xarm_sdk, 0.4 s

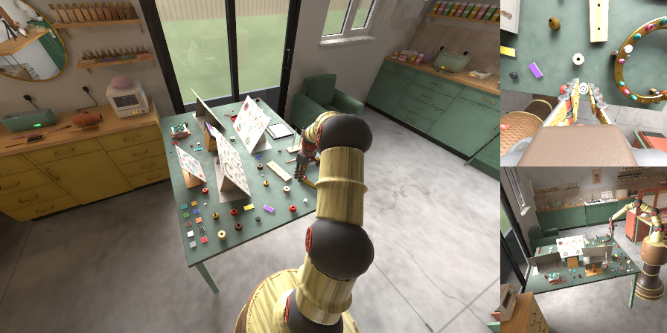R 549 -370 185, 0 1 -100, 20 -98 -1, 19. Base. Camera 52 154 950, 64 -28 -72, -41 -91 0
arm.set_servo_cartesian([549.1, -369.9, 185.1, -179.4, -0.2, 11.4])
arm.set_gripper_position(123)
base.move(0.0, 0.0, 0.0)

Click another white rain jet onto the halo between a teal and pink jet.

arm.set_servo_cartesian([565.9, -466.7, 154.9, -180.0, -0.1, 7.1])
arm.set_gripper_position(2)
base.move(0.1, -0.1, 0.0)
